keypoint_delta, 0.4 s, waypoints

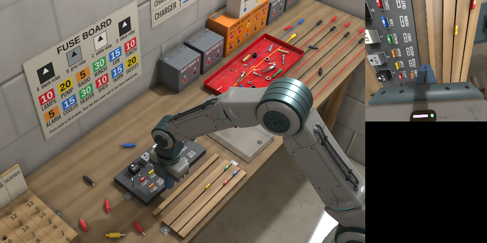R -28 1094 798, 0 100 0, 75 0 -66, 4. Base. Camera 1150, 1 72 69, 100 -1 0

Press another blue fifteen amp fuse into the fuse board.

R471506535503500498496500504 B500500500
